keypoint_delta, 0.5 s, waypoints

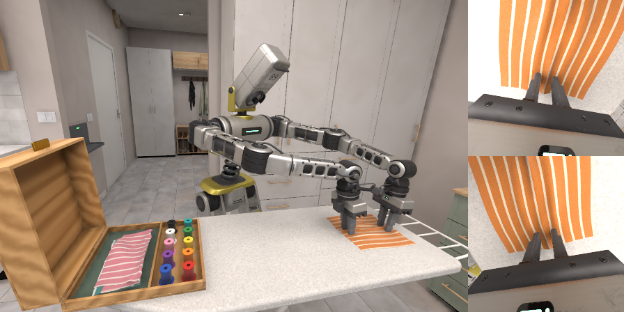R 398 416 636, 17 98 3, 17 0 -99, 22. L 538 417 658, -6 100 -1, -16 0 99, 22. Base. Camera 1310, 1 26 97, 100 -2 0

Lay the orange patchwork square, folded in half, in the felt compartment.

R500503500503500479495500520 L501503501502500479496500519
